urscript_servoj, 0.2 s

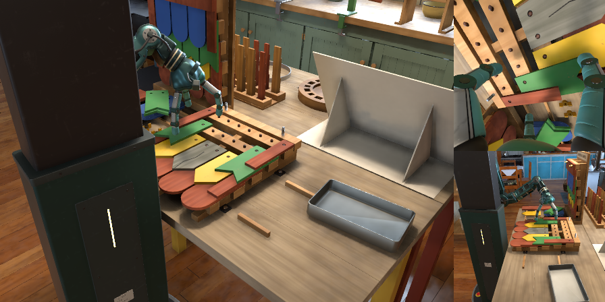R joints 77 3 119 -43 -87 -131, 61 -380 107, -14 -19 -97, 71 66 -24, 146, tips 0 -60 152, 80 46 149, -80 46 149. Torso joints 731. Base. Camera -799 214 633, 66 -54 -53, -63 -78 1
servoj([1.3515, 0.0576, 2.0687, -0.7477, -1.5101, -2.2924])
rq_move(2)
set_thumb([0.000, -0.060, 0.152])
set_index([0.080, 0.046, 0.149])
set_middle([-0.080, 0.046, 0.149])
set_torso([0.731])
set_base([0.000, 0.000, 0.0000])

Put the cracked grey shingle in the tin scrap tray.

servoj([1.5024, 0.0158, 2.1146, -0.6978, -1.4557, -2.3485])
rq_move(3)
set_thumb([0.000, -0.059, 0.152])
set_index([0.081, 0.047, 0.148])
set_base([0.000, 0.000, 0.0002])
